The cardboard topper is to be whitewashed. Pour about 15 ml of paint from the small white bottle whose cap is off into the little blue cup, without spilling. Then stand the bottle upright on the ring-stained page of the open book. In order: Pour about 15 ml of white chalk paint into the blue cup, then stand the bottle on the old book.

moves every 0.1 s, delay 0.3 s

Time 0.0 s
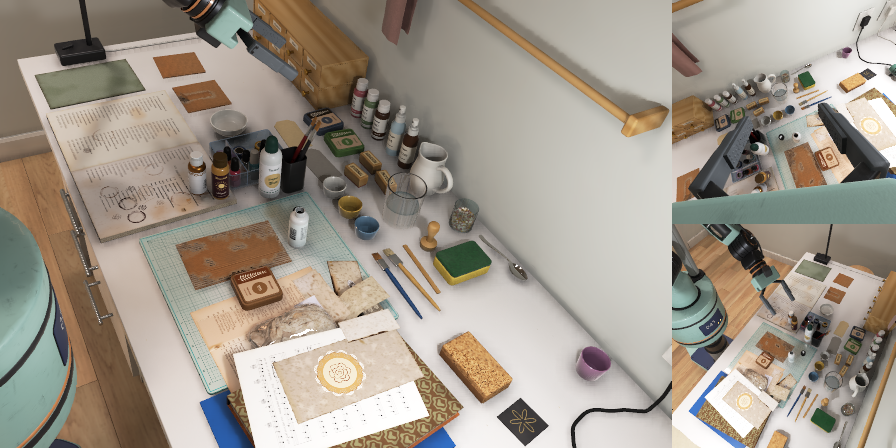C544 R498620458576563519524500403080e408516395

hold
R500505500
R500513499499499502500
R500527498499498503500
R500539498498496505500
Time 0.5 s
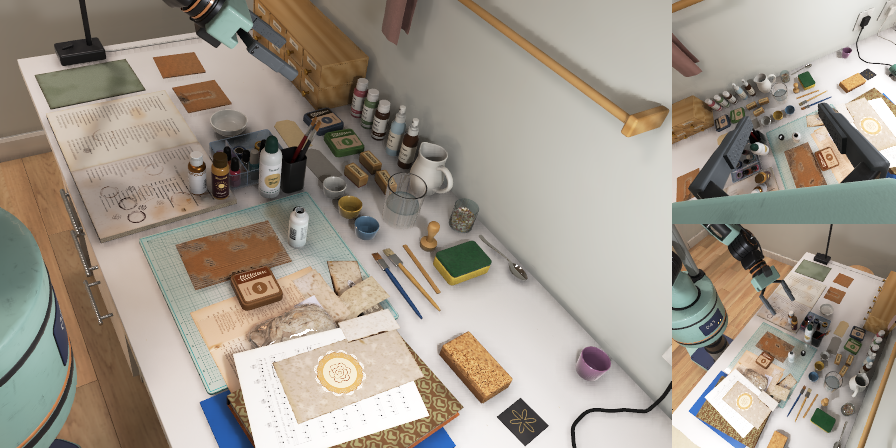C544 R498620458576563519524500403080e408516395

R500549497498495505500
R501556497497495506500
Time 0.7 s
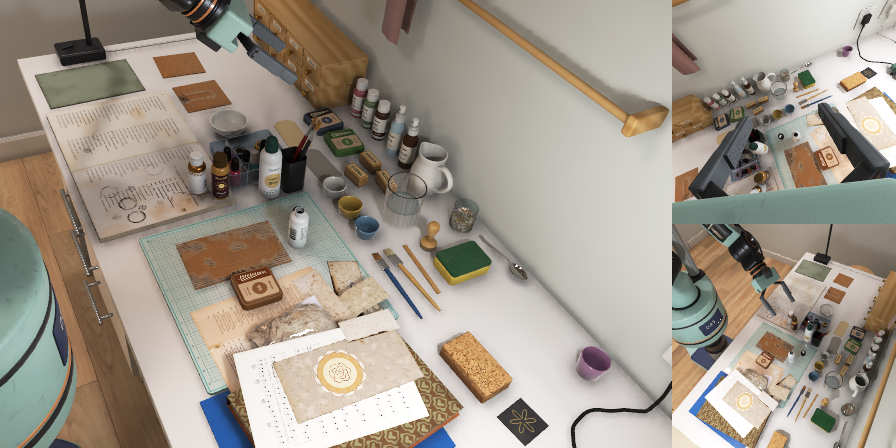C544 R498622458575564519525499403080e409516396

R500560496497495507500
R500561496497495507500
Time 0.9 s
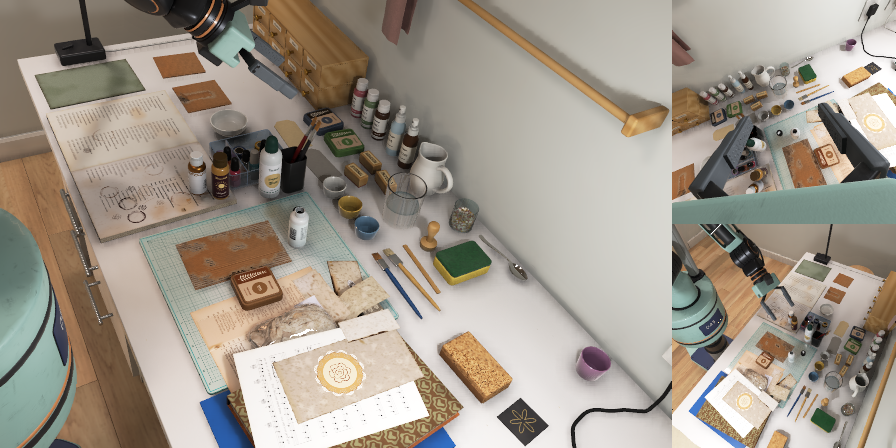C544 R498629457573566520527499404080e412518399

R500561496498495507500
R500561496498494507500
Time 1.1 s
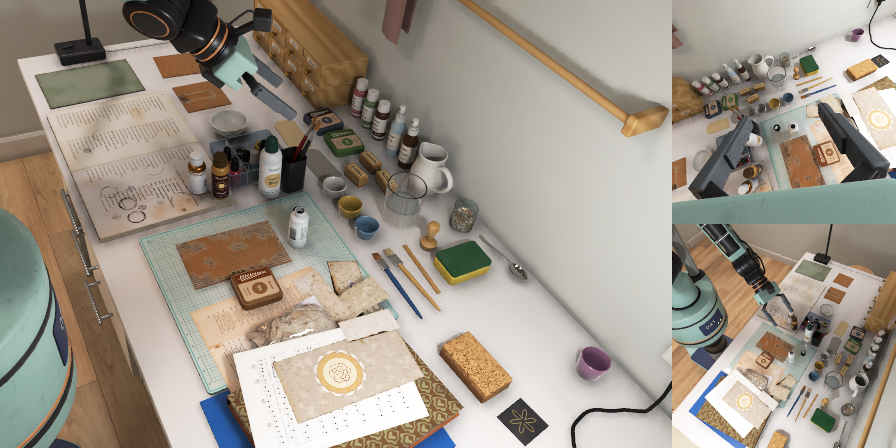C544 R498639457570568521530499405080e416520403

R500561496498494507500
R500561496497494508500
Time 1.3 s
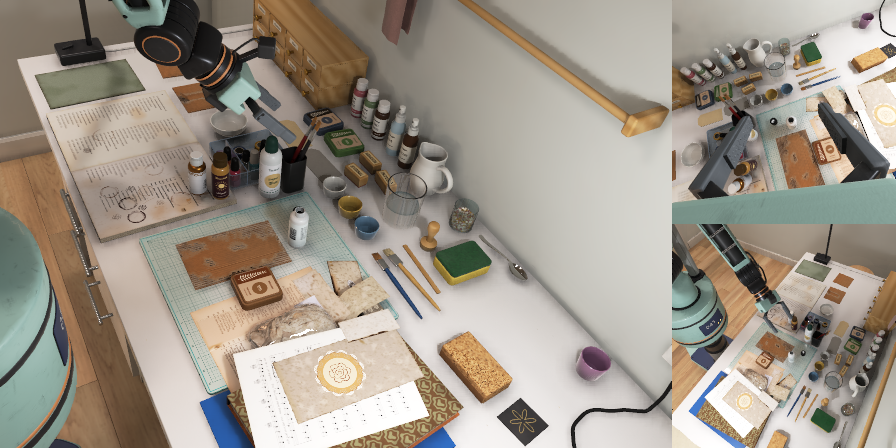C544 R498650456566572522533498406080e423524408

R501561497497495507500
R501560497497495507500
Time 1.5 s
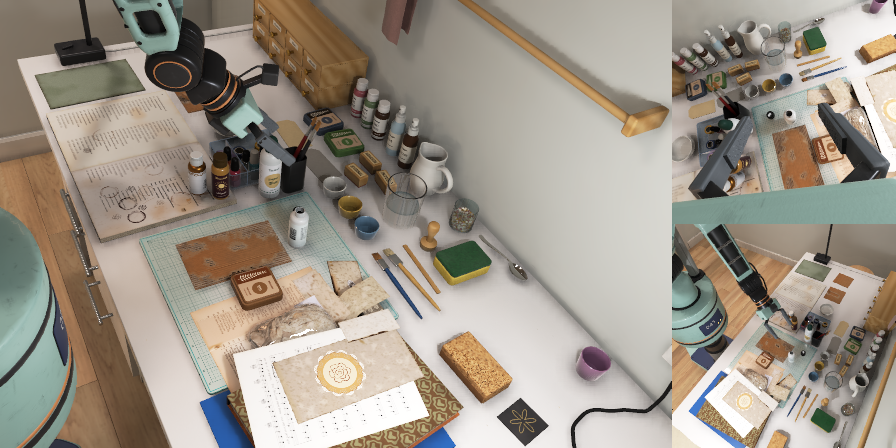C544 R499660456562575523536499407080e431528412

R503557499498495506500
R505551501498495506500e546540499
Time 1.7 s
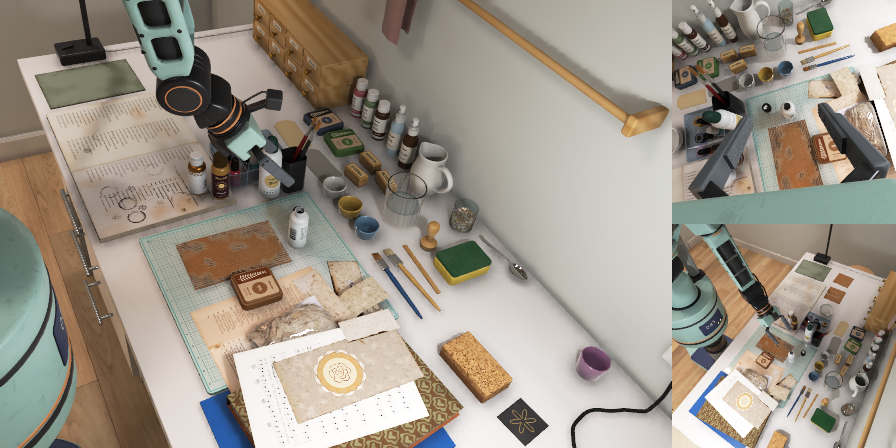C544 R499671455558578524539499408080e440534414

R508541502499496505500e542535492
R508530503e532527491
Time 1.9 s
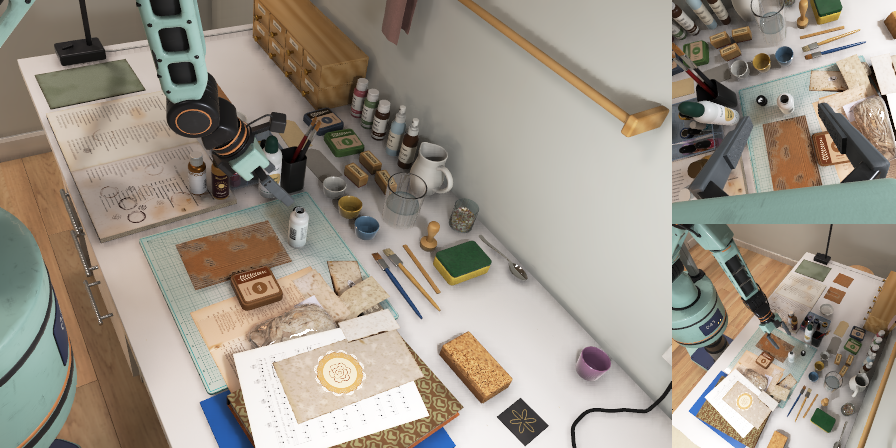C544 R499682455554581524542499409080e448541416

R506518503500499502500e519517494
R503508502
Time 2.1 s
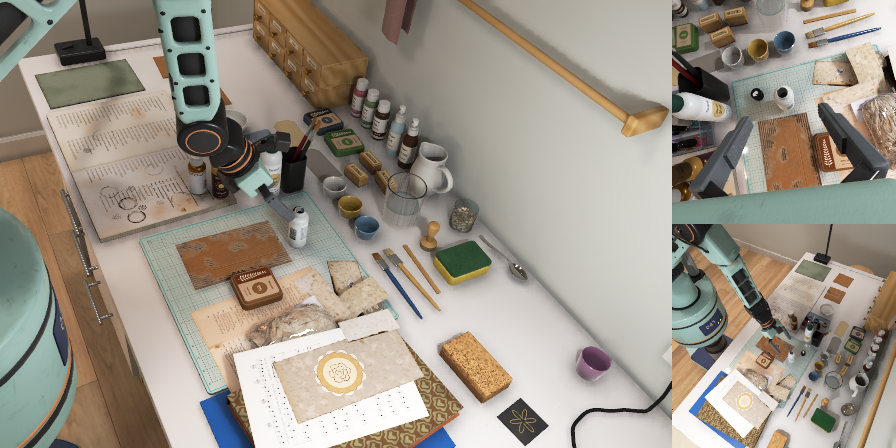C544 R500691455551583524545499410080e456548417

hold
hold
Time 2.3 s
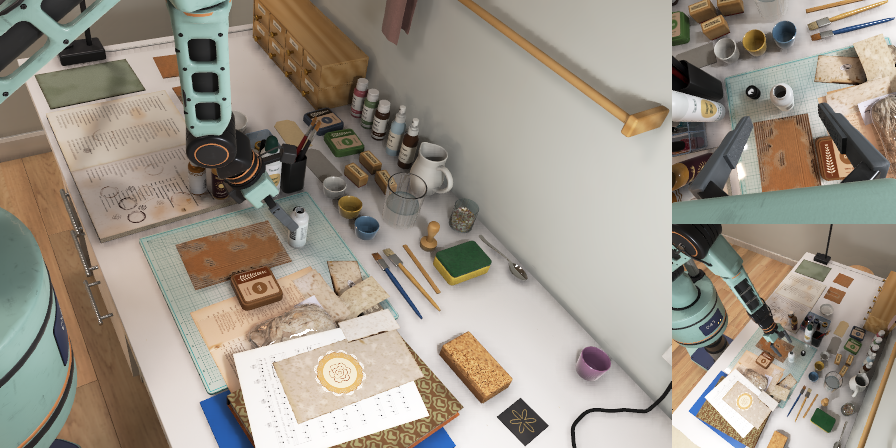C544 R502696455549584525546500411080e462553415

hold
R500501501
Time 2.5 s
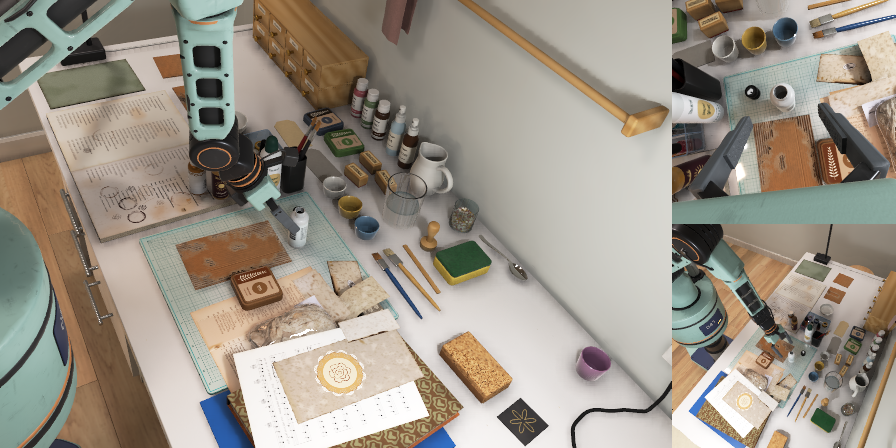C544 R502697456548584525546500411080e464556415

R503506502
R507513504
R513522507
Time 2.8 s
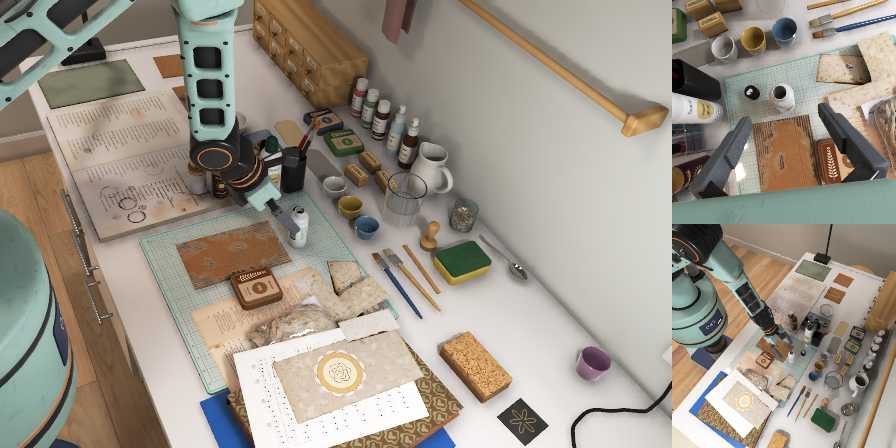C544 R502697456548584525546500411080e465556415

R517528508
R517530509
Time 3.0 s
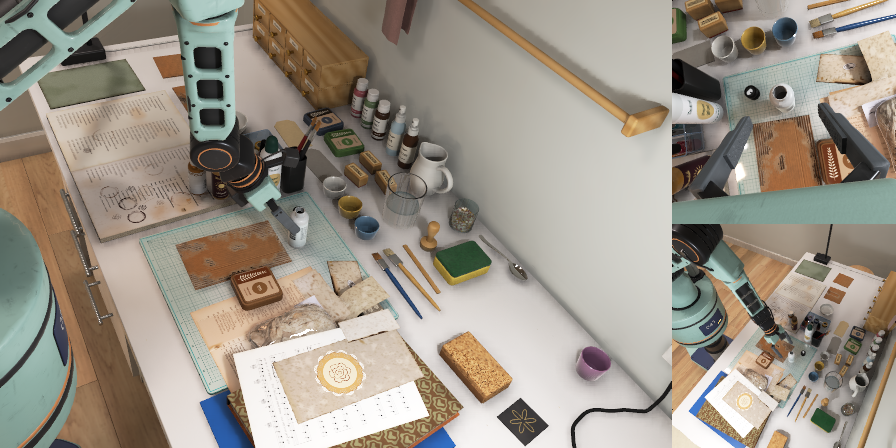C544 R502697456548584525546500411080e465556415

R516527508
R512521507
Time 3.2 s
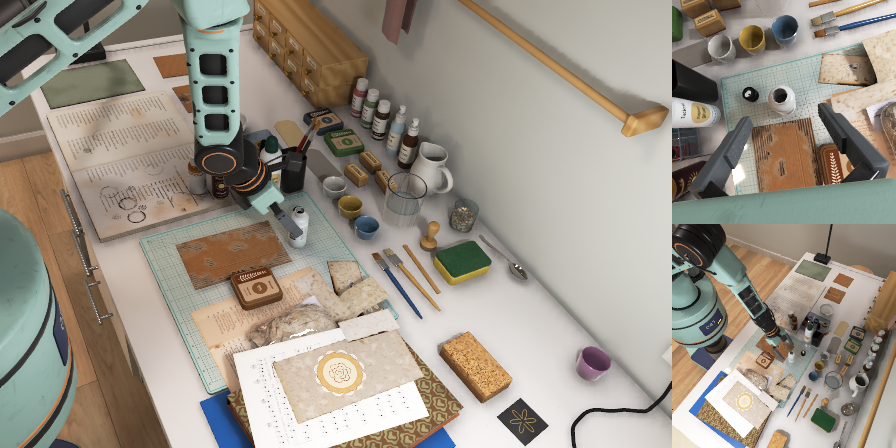C544 R504701457548584525546500411080e467560416

R508515505
R504508502
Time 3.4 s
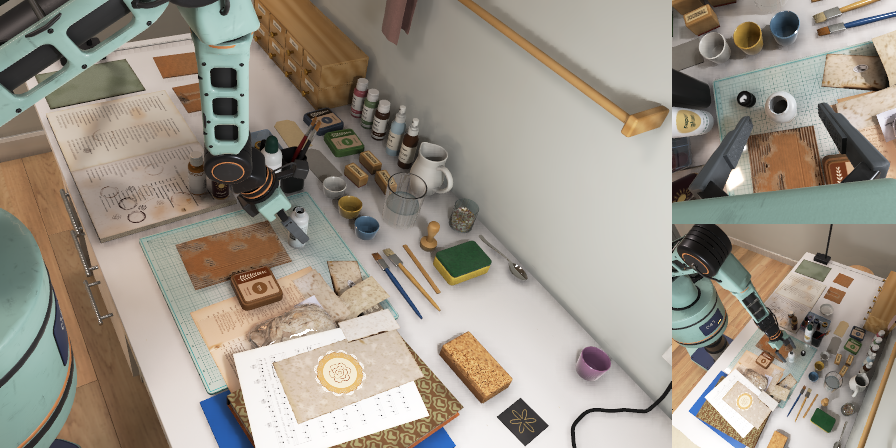C544 R507706458548584525546500411080e470565417

R502503501
hold
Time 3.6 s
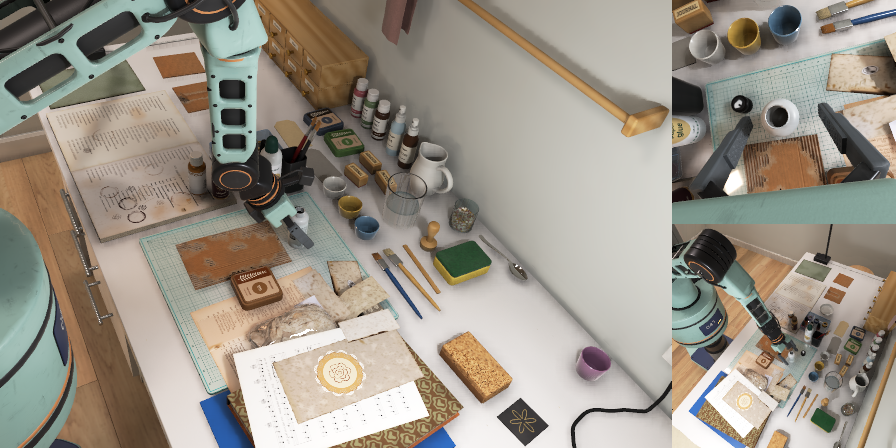C544 R510710460548584525546500411080e472569418

R500499500500500500460
R500500500500500500460
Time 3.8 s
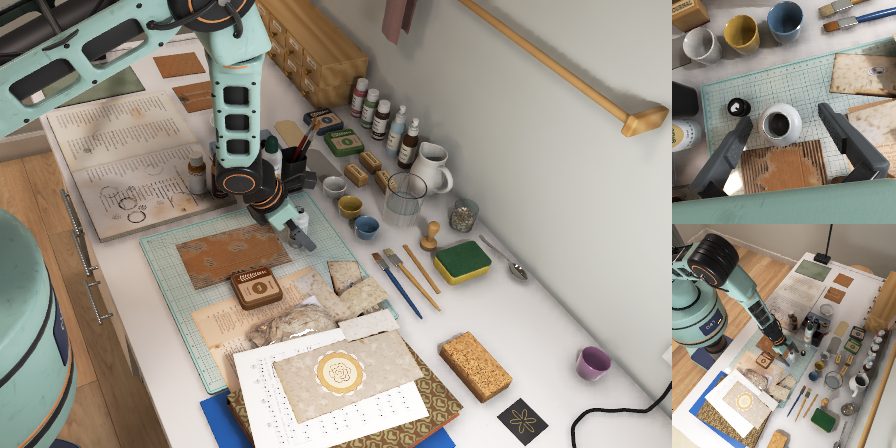C544 R511713460548584525546500411080e473572419

R500499499500500500460
R500500500500500500460
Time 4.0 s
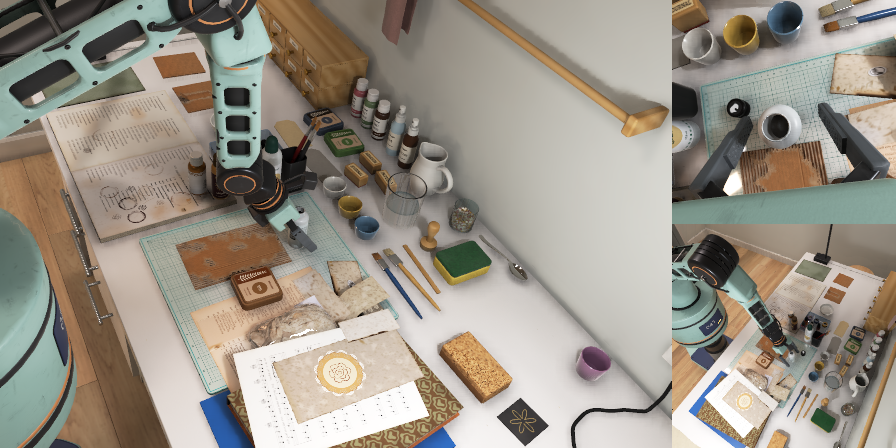C544 R511713460548584525546500411080e473572419

R500499500500500500475
hold
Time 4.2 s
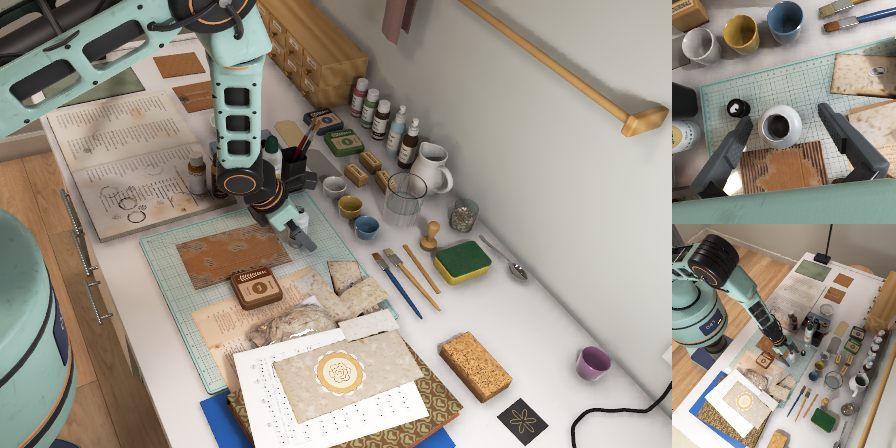C544 R511713460548584525546500411074e473572419

hold
hold
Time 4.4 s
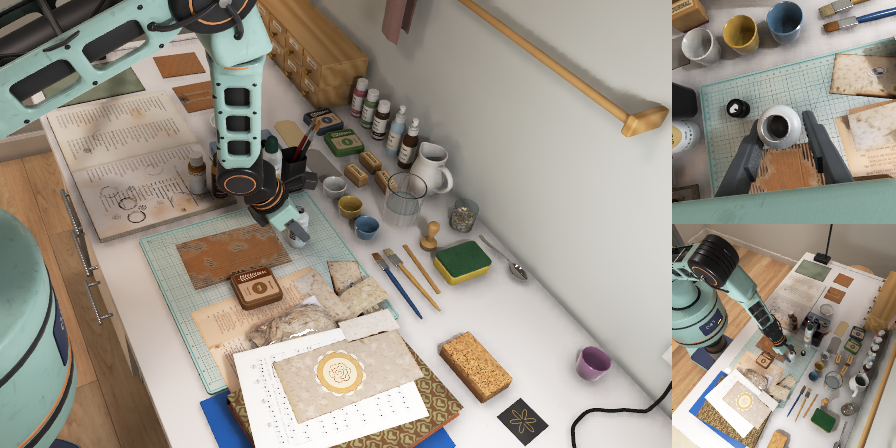C544 R511713460548584525546500411040e473572418

hold
hold
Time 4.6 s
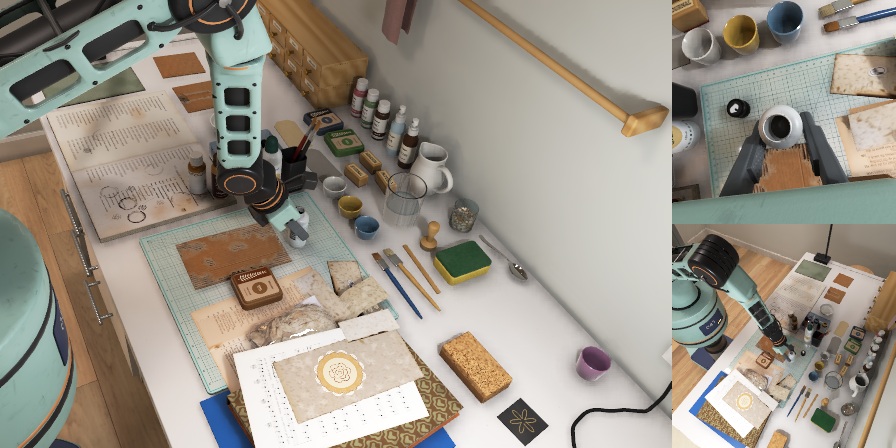C544 R511713460548584525546500411035e473572419

R499500500500500500490
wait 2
R499499500
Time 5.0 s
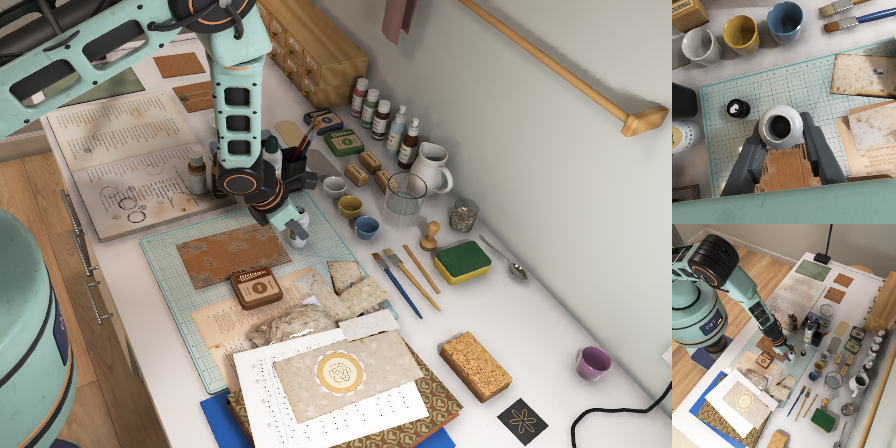C544 R511713460548584525546500411034e473572419

hold
hold
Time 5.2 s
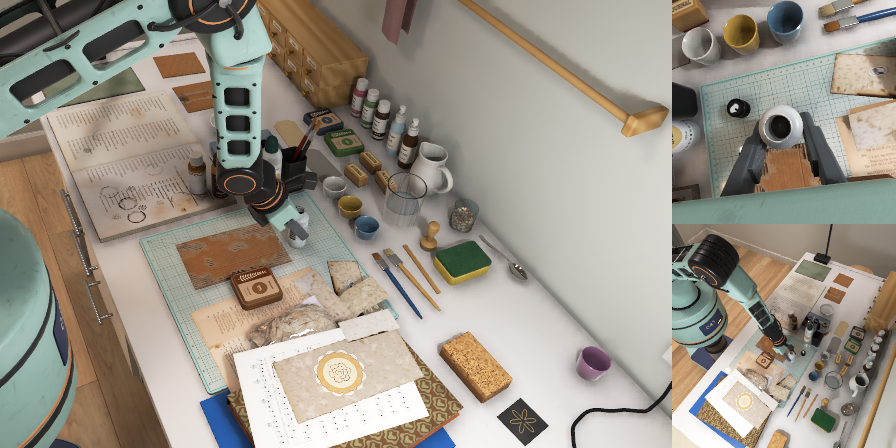C544 R511713460548584525546500411034e473572419

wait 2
R500492500500498500500e501494493
R500483500500495500500e503488484
R500472500499492500500e503479473
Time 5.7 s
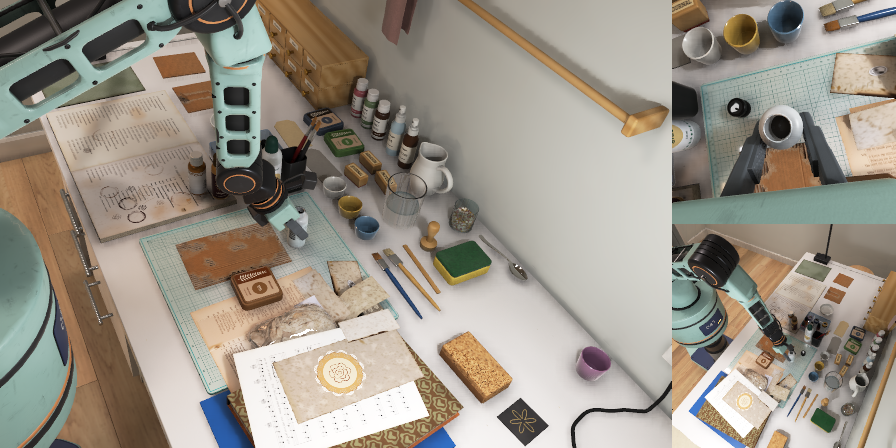C544 R511713460548584525546500411034e473572419

R501466501499489500500e502476469
R505467503497485499500e499476473
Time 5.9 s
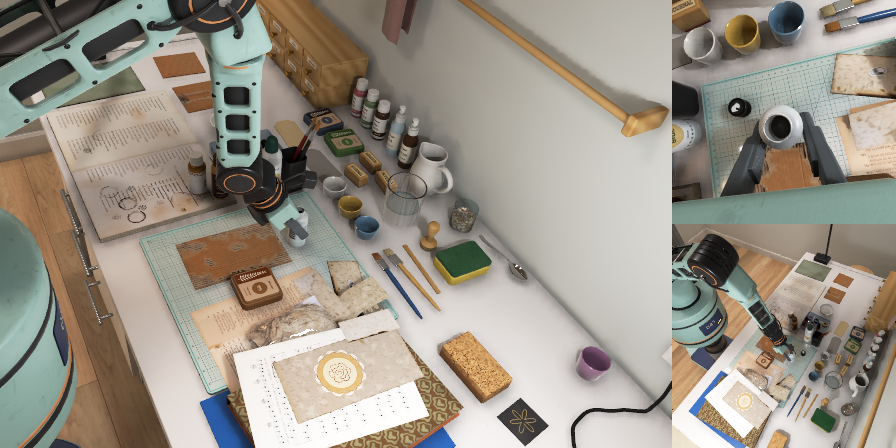C544 R511712461548584525547500412034e473571418

R511472505495483499500e496480481
R516482507492481499500e496488492
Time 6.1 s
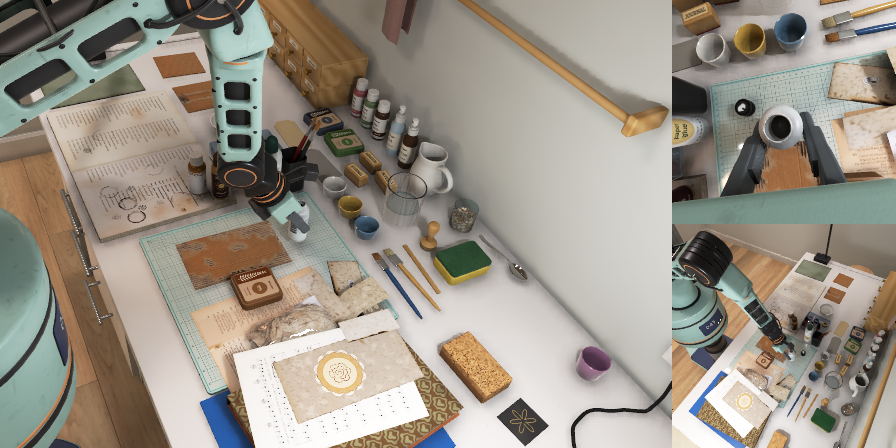C544 R511707460546584527551500414034e473568414

R520490508490480498500e495495503
R522496508490480498500e494500513
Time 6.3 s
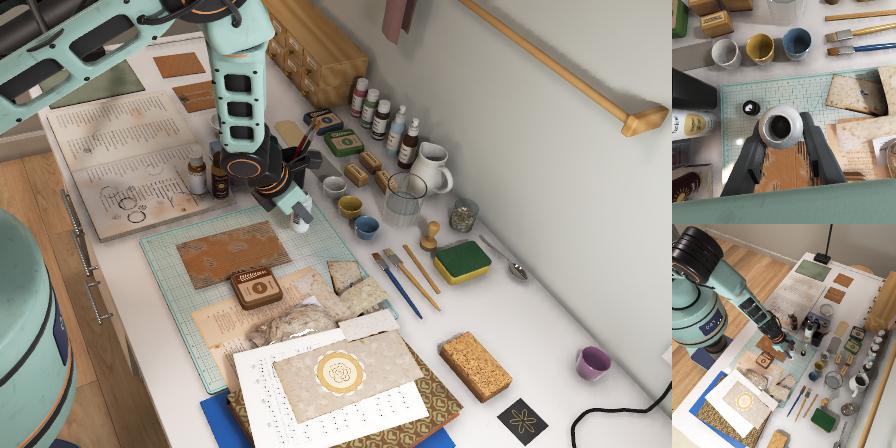C544 R512701461544584530559498419034e473564409

R523499508489480497500e492503519
R523500508489480496500e490504524
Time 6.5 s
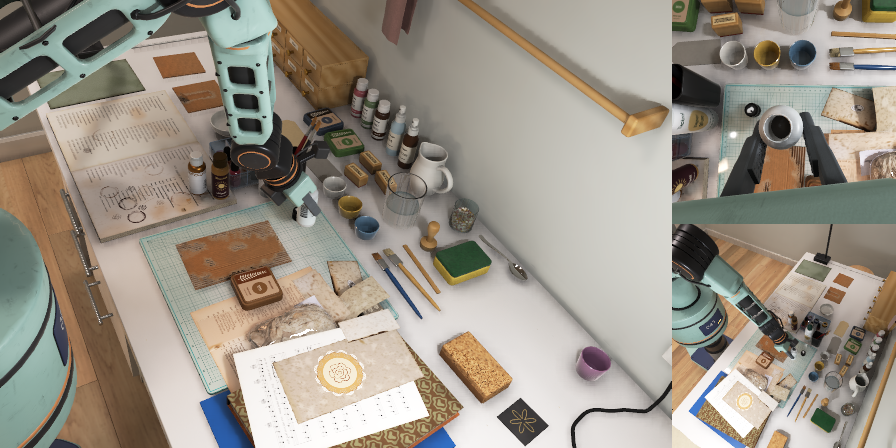C544 R515698462541586530567494426034e472561407

R523500508489480495500
R523501508490479494500
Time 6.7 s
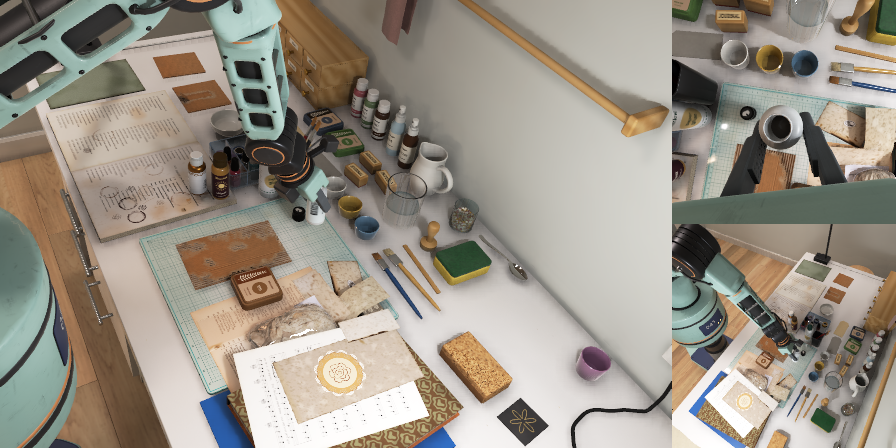C544 R519698463539587530576488436034e471561409

R523501507490479494500
R523502506490480493500
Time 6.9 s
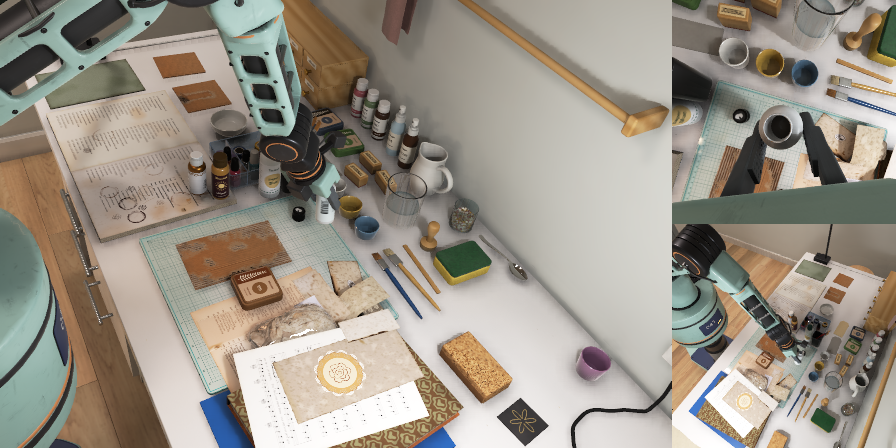C544 R523698465537588528583483446034e470562413

R522502506490480493500
R521503506491480492500
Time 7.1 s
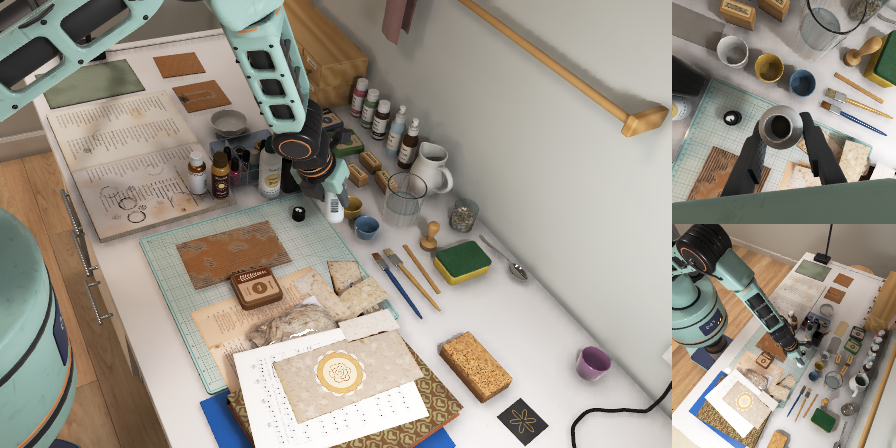C544 R527698466536589528588477458034e468563417

R522502505492480491500
R522503504492480491500
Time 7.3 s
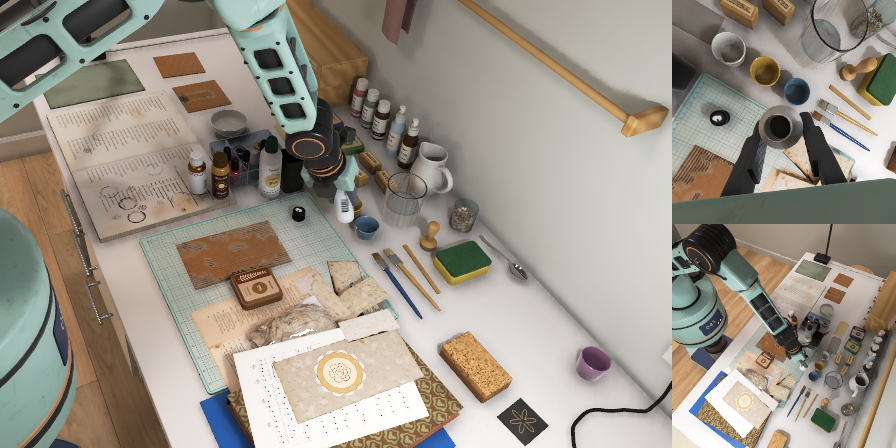C544 R531699467536589527591472471034e468564420

R522503504493480490500
R522504504493480490500
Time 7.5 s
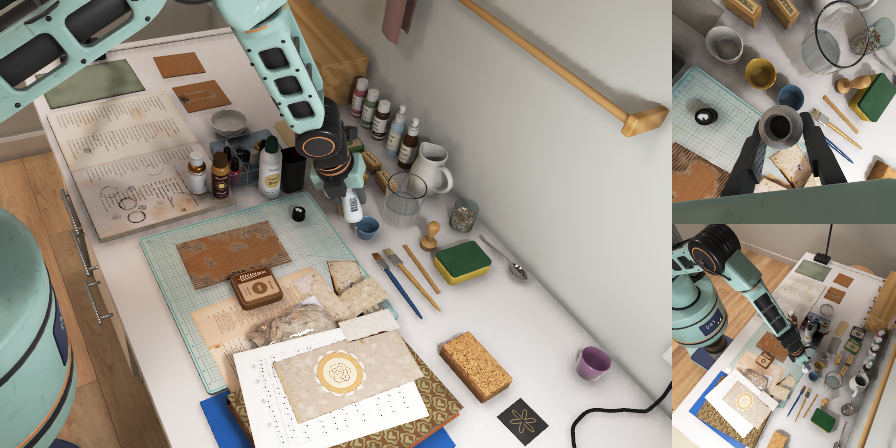C544 R535699468537589526593466484034e467567423

R522504504494479490500
R522504504495479490500
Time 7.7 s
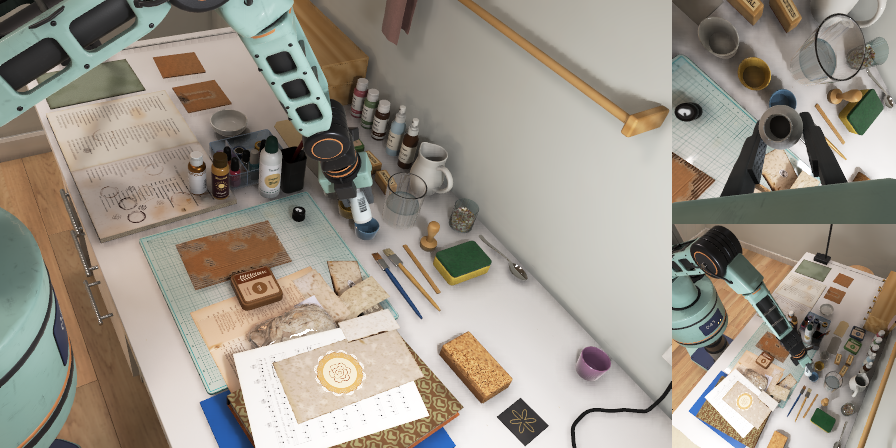C544 R539700469539588526592461497034e469569423

R521505503495480489500
R519506502496481489500e520516479
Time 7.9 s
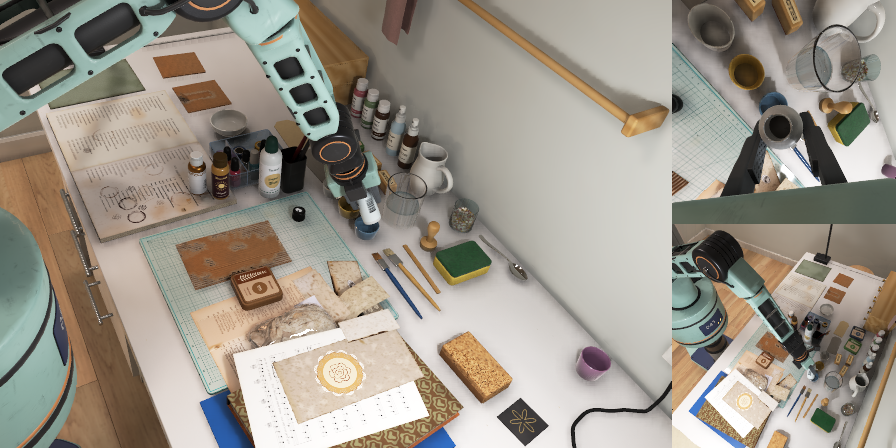C544 R542701469540587527589456510034e470571423

R515506502496483489500e520515476
R511505500497485491500e519513474
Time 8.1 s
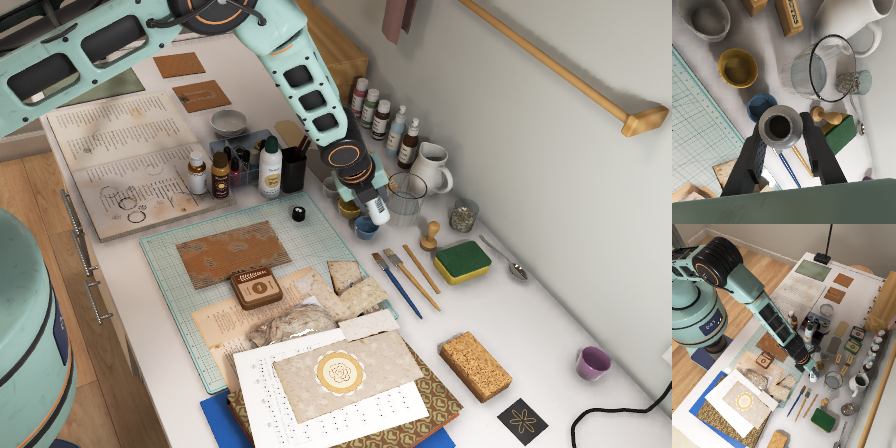C544 R546702470542586530584451523034e473574421

R508504499497488492500e516511477
R504503499e510507484
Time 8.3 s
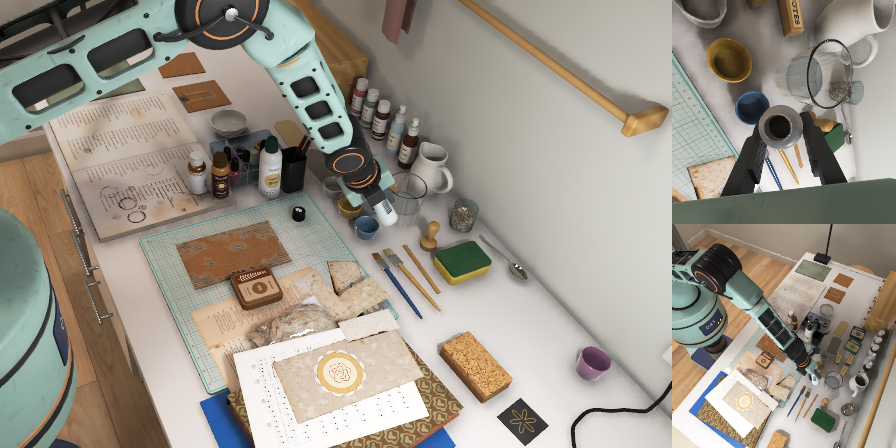C544 R549703470544584532578447532034e475576418

R501501500500497498500e505503493
Re502501497
